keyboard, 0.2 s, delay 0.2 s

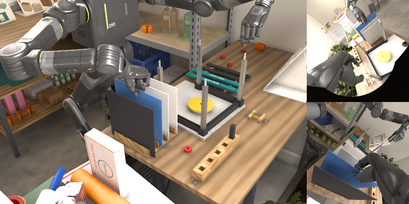R -85 604 968, 7 99 8, 65 -10 76, 0, tips 15 39 125, 25 52 125, 6 52 126, -10 40 58, -21 40 52. L 338 516 1161, -1 100 0, 67 1 74, 18, tips 15 -24 124, 15 -70 126, 6 -44 75, -10 -41 66, -21 -40 59. Base. Camera 1629, -3 56 83, 100 5 0

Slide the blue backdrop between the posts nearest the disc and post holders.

R> r46 L> x1
